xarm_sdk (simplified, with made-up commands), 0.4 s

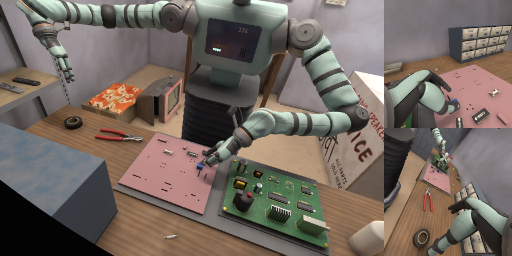R 400 -500 201, -1 0 -100, 51 86 0, 81, tips 13 -10 103, 18 89 104, 3 90 105. L 456 37 70, -4 -65 -76, -100 6 0, 16, tips 13 -20 105, 13 -59 105, 5 -36 62. Camera 888 86 525, -76 -18 -62, -32 94 11
right.set_servo_cartesian([399.8, -500.3, 201.2, -179.8, -0.3, 149.7])
right.set_gripper_position(850)
right.move_thumb(12.6, -10.4, 103.3)
right.move_index(17.8, 89.0, 104.3)
right.move_middle(3.4, 89.6, 105.3)
left.set_servo_cartesian([455.6, 36.8, 69.6, 180.0, -40.7, -93.2])
left.set_gripper_position(165)
left.move_thumb(12.6, -19.6, 104.8)
left.move_index(13.1, -59.3, 104.9)
left.move_middle(5.2, -36.4, 62.2)

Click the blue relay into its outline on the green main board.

right.set_servo_cartesian([399.7, -500.2, 201.3, -179.8, -0.3, 149.7])
right.move_thumb(12.6, -10.3, 103.3)
left.set_servo_cartesian([456.9, 30.2, 56.9, 180.7, -42.9, -93.7])
left.move_thumb(12.6, -18.9, 104.3)
left.move_index(13.0, -59.1, 104.9)
left.move_middle(5.2, -36.5, 62.4)
